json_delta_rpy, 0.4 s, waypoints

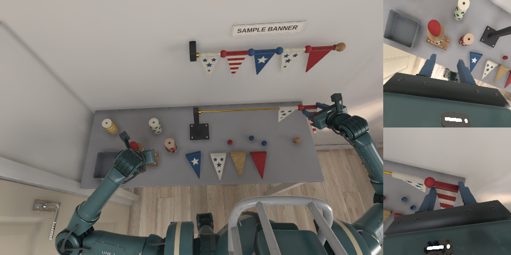R 558 -322 219, 73 13 -67, 36 -91 22, 53. L 364 363 243, 35 7 -94, 19 -98 0, 52. Base. Camera 136 146 990, 42 4 -91, -2 -100 -5

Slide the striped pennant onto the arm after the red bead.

{"right": {"position": {"x": 0.0, "y": -0.2, "z": -0.2}, "grip": 0.78}, "left": {"position": {"x": 0.0, "y": 0.1, "z": 0.0}}, "base": {"forward": -0.1, "left": -0.1, "turn_left": 0.0}}
